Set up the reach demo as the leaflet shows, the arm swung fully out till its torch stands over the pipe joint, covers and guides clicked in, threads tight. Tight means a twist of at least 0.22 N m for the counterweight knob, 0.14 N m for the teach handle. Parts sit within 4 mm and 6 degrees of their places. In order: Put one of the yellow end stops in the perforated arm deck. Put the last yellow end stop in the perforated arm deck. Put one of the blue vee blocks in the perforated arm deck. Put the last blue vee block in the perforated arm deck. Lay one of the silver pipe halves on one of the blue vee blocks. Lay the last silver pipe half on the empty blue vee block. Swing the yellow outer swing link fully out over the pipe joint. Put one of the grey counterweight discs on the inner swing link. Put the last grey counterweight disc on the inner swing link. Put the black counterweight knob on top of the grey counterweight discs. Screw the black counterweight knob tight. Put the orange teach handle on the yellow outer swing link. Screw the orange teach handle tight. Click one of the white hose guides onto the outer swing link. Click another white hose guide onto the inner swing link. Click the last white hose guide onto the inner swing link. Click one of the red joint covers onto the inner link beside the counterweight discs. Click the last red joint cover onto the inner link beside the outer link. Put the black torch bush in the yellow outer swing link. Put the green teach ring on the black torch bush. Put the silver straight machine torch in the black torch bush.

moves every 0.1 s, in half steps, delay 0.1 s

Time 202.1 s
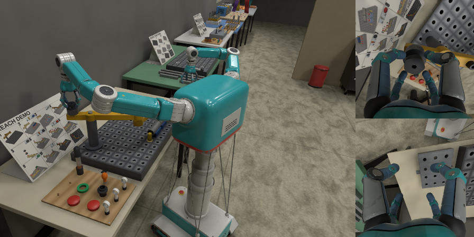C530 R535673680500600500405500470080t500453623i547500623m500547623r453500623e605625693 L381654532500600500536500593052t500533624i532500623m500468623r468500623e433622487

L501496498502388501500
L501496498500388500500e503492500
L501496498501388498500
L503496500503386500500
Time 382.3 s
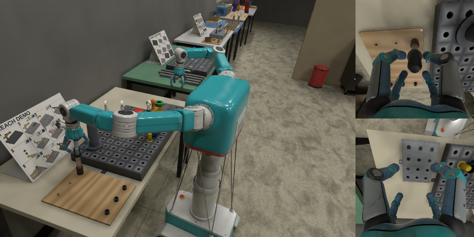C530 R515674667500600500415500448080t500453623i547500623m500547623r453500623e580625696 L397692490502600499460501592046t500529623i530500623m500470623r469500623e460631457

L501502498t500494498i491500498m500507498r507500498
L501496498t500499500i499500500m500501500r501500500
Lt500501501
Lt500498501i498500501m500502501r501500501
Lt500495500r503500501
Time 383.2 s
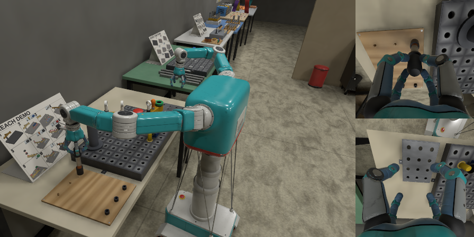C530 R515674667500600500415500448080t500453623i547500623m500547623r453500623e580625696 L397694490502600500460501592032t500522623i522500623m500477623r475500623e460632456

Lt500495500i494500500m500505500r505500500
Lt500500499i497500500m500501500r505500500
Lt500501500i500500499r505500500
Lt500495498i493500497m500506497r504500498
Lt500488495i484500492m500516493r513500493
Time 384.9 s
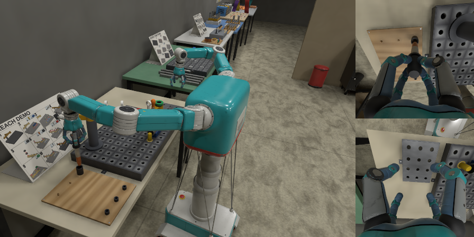C530 R515674667500600500415500448080t500453623i547500623m500547623r453500623e580625696 L397680490502600500460501592022t500516623i517500623m500481623r482500622e461627457

hold
L520486497
L540474496
L561464497
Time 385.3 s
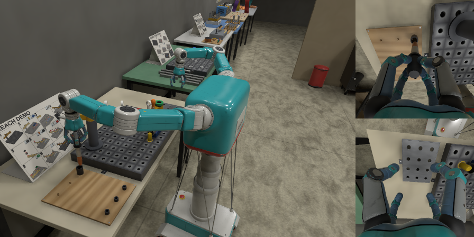C530 R515674667500600500415500448080t500453623i547500623m500547623r453500623e580625696 L399679490502600499460501592022t500516623i517500623m500481623r482500622e461627456

L576458500
L589454506
L596448514
L598444520i475499485m499525486r522499488
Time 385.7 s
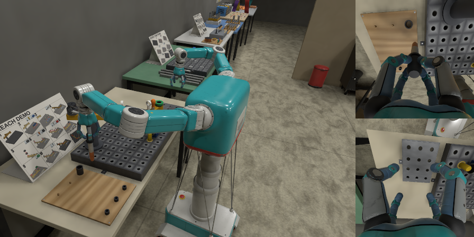C530 R515674667500600500415500448080t500453623i547500623m500547623r453500623e580625696 L416671491501600499460501592022t500516623i517500623m500481623r482500622e470622446

L596442526
L593440534
L591440537i475499485m499525486r522499488
L589440543i475499485m499525486r522499488
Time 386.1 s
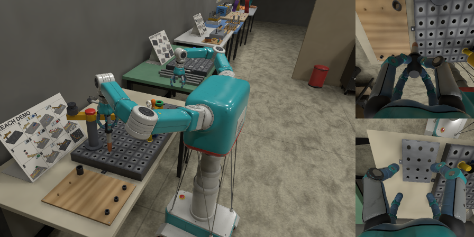C530 R515674667500600500415500448080t500453623i547500623m500547623r453500623e580625696 L436659497501600499460501592022t500516623i517500623m500481623r482500622e478618440

L586440548i475499485m499525486r522499488
L581438555i475499485m499525486r522499488e489474522
L578438560i475499485m499525485r522499488e483470532
L574440565i475499485m498525485r522499488e473468545
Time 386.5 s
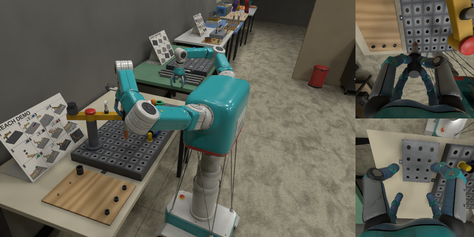C530 R515674667500600500415500448080t500453623i547500623m500547623r453500623e580625696 L453647507501600499460501592022t500516623i517500623m500481623r482500622e478614441

L572442568i475499485m498525485r522498488
L567442572t500483490i475498485m498525485r522498488
L563444577i475498485m498525486r522498489
L560446581i475498485m498525486r522498489
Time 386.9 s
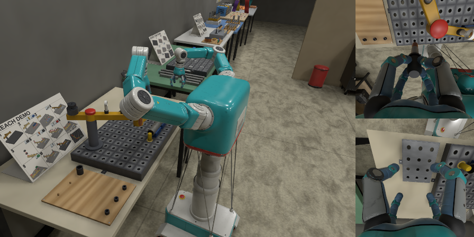C530 R515674667500600500415500448080t500453623i547500623m500547623r453500623e580625696 L468636522501600499460501592022t500516623i517500623m500481623r482500622e472607452

L557448586i475498485m498525486r522498489e481450589
L551452590i475498485m498525486r522498488
L545456593i475498485m498525486r522498488
L540460596i475498485m498525486r522498488
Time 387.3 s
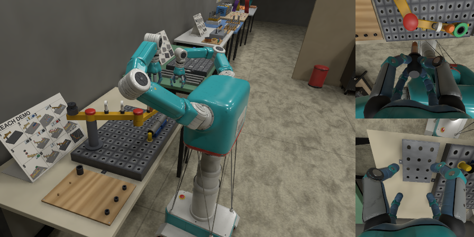C530 R515674667500600500415500448080t500453623i547500623m500547623r453500623e580625696 L479626541501600498460502592022t500516623i517500623m500481623r482500623e467597472

L532466601i475498485m498525486r522498488
L527474604i475498485m498525486r522498488
L520484607i475498485m498525486r522498488
L509496605i475498485m498525486r522498488e518488599
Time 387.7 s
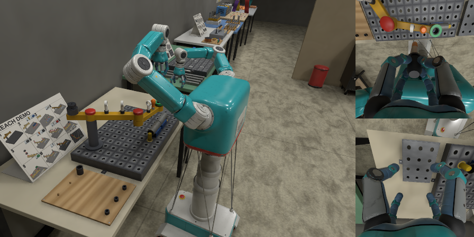C530 R515674667500600500415500448080t500453623i547500623m500547623r453500623e580625696 L486620563501600498460502592022t500516623i517500623m500481623r482500623e467590495

L502510597i475498485m498525486r522498488
L498524579i475498485m498525486r522498488
L496536558i475498485m498525486r522498488
L494536533i475498485m498525485r522498488
